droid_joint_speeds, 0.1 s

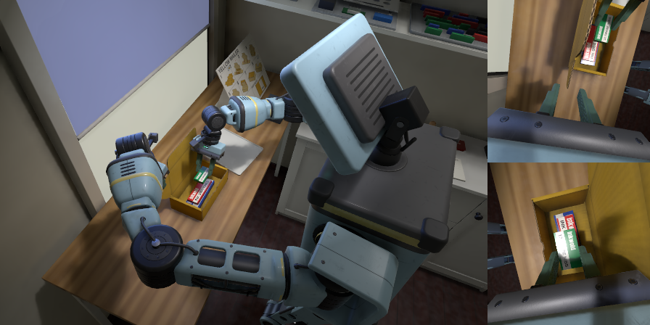R joints 77 21 -75 77 85 -78 -45, 505 -39 118, -4 35 -94, 99 13 0, 38. L joints 97 30 -90 74 101 -79 -41, 553 149 211, 2 -26 -97, -99 -10 1, 34. Torso joints 519. Base. Camera 75 561 987, 28 -61 -74, -86 -50 8

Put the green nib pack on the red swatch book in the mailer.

[-0.23, -0.21, -0.08, -0.34, -0.16, 0.21, -0.20, 0.75, 0.00, 0.00, 0.00, 0.00, 0.00, 0.00, 0.00, 0.69, -0.001, 0.000, 0.000, 0.00]
